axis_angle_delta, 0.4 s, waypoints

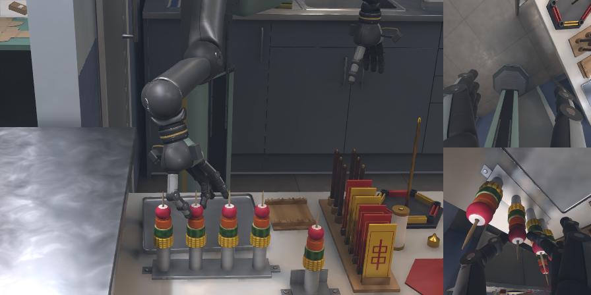R 441 -801 161, 37 -3 -93, 6 100 -1, 31, tips 0 -25 145, 23 80 145, 0 24 146, -23 78 145. L 481 -62 280, 0 0 -100, 0 -100 0, 126, tips 0 76 145, 23 -74 147, 0 -74 147, -23 -74 147. Base. Camera 1195 -1807 855, -52 75 -41, 82 57 2

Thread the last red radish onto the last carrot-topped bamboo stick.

right position: -3.2 1.2 5.3; rotation: -0.23 -0.35 -0.91 1.7; gripper: 3.7; thumb: 0.0 -0.4 0.0; index: 0.0 1.4 -0.8; middle: 0.0 0.3 0.0; ring: 0.0 1.4 -0.8
left position: 0.0 0.0 0.0; rotation: -0.74 -0.68 0.03 0.1
base: 0.0 0.0 0.0
